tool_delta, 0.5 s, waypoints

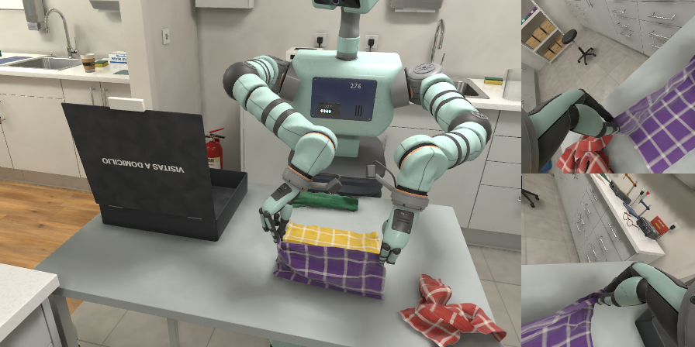R 40 476 692, 7 100 -4, -94 5 -34, 0, tips 13 35 106, 15 43 106, 6 37 54. L 242 476 627, -4 94 34, 27 -31 91, 0, tips 12 -32 105, 14 -45 106, 5 -37 54. Base. Camera 598, 0 43 90, 100 -1 0

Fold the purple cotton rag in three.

R508507510500500500500t501512496i500492496m500500500 L499487506501500500501t501488496i502511496m500500500 B500500500
